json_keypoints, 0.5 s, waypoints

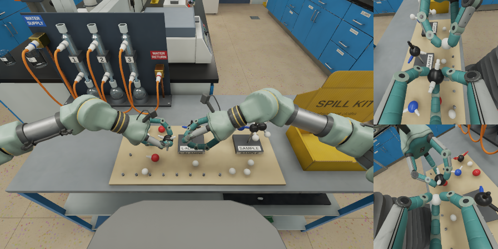R 435 -5 943, -2 81 -59, 57 -47 -67, 17, tips 0 -16 146, 15 8 146, -15 8 146. L 454 67 916, 14 -74 -66, -87 -41 28, 28, tips 0 22 145, 19 -11 146, -19 -12 145. Base. Head 0 48. Camera 104 0 1384, 67 0 -75, 0 -100 0
{"right": {"points": [437.4, -102.1, 1013.7, 424.0, 3.6, 955.5, 445.3, -13.9, 930.6], "thumb": [0.0, -15.8, 145.9], "index": [15.0, 8.2, 146.4], "middle": [-14.7, 8.1, 146.0]}, "left": {"points": [437.9, 155.0, 995.2, 433.5, 56.6, 922.4, 475.1, 76.4, 909.0], "thumb": [0.0, 21.8, 145.2], "index": [18.7, -11.3, 145.6], "middle": [-19.1, -11.5, 145.1]}, "base": [0.0, 0.0, 0.000], "head": [0.001, 0.839]}

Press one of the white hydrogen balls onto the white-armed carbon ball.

{"right": {"points": [445.4, -129.0, 1007.2, 430.8, -21.1, 955.4, 446.5, -28.2, 941.0], "thumb": [0.0, -2.4, 139.3], "index": [-1.7, -0.8, 136.8], "middle": [2.3, -1.2, 136.0]}, "left": {"points": [430.8, 117.6, 990.1, 432.2, 22.3, 915.3, 460.9, 36.0, 905.8], "thumb": [1.0, 10.9, 140.3], "index": [3.8, -4.2, 138.6], "middle": [-4.2, -2.6, 137.3]}, "base": [0.0, 0.1, 0.000]}
